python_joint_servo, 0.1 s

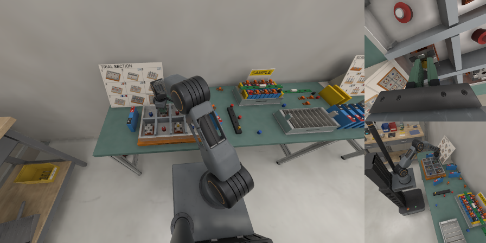R joints -26 47 79 0 54 129, 546 242 93, -2 -1 -100, -98 21 1, 12. Torso joints 522. Base. Head -5 56. Camera 11 161 718, 56 -5 -83, -9 -100 0
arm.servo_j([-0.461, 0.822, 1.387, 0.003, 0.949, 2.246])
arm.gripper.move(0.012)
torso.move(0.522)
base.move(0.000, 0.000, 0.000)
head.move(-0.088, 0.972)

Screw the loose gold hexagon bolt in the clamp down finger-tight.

arm.servo_j([-0.459, 0.821, 1.387, -0.005, 0.950, 2.709])
arm.gripper.move(0.000)
head.move(-0.089, 0.970)
